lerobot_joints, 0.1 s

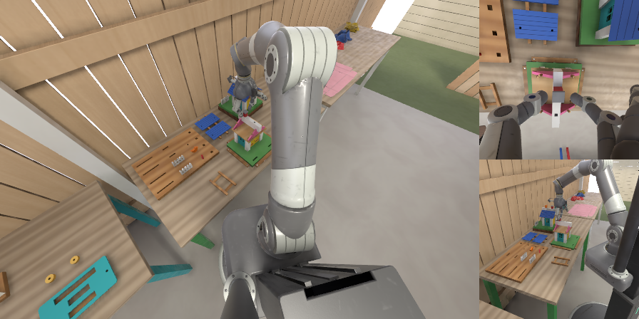R joints 6 29 8 88 -29 71 42, 663 -21 243, 5 -7 -100, 55 -83 8, 42, tips 0 -34 176, 30 124 157, 0 32 178, -30 124 157. Torso joints 798. Base. Camera 8 143 813, 53 -11 -84, -20 -98 0
{"j1.pos": 6.1, "j2.pos": 29.1, "j3.pos": 8.1, "j4.pos": 88.1, "j5.pos": -29.0, "j6.pos": 71.4, "j7.pos": 41.7, "grip.pos": 27, "thumb_x.pos": 0.0, "thumb_y.pos": -33.6, "thumb_z.pos": 175.7, "index_x.pos": 30.3, "index_y.pos": 124.2, "index_z.pos": 157.2, "middle_x.pos": 0.0, "middle_y.pos": 31.6, "middle_z.pos": 177.9, "ring_x.pos": -30.3, "ring_y.pos": 124.2, "ring_z.pos": 157.2, "t1.pos": 797.7, "forward.pos": 0.0, "left.pos": 0.0, "turn_left.pos": 0.0}

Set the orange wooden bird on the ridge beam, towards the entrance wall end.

{"j1.pos": 5.9, "j2.pos": 27.9, "j3.pos": 9.0, "j4.pos": 86.6, "j5.pos": -29.6, "j6.pos": 75.1, "j7.pos": 37.3, "grip.pos": 22, "thumb_x.pos": 0.0, "thumb_y.pos": -29.1, "thumb_z.pos": 175.7, "index_x.pos": 30.3, "index_y.pos": 123.8, "index_z.pos": 157.4, "middle_x.pos": 0.0, "middle_y.pos": 27.2, "middle_z.pos": 177.9, "ring_x.pos": -30.3, "ring_y.pos": 124.2, "ring_z.pos": 157.2, "t1.pos": 797.7, "forward.pos": 0.0, "left.pos": 0.0, "turn_left.pos": 0.0}
